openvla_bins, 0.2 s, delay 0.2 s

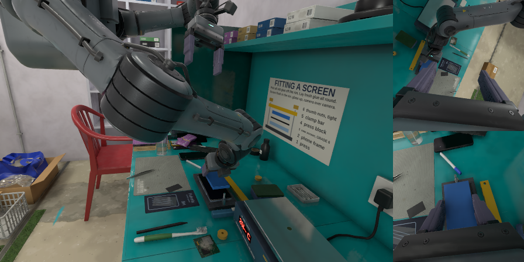R 60 142 741, -21 47 86, 97 -4 25, 57. L 20 -184 580, -6 98 -17, -83 -14 -54, 88. Base. Camera 1185, 4 -95 -31

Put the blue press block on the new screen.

128 129 128 129 128 128 128 128 128 128 128 128 128 239 128 128 128
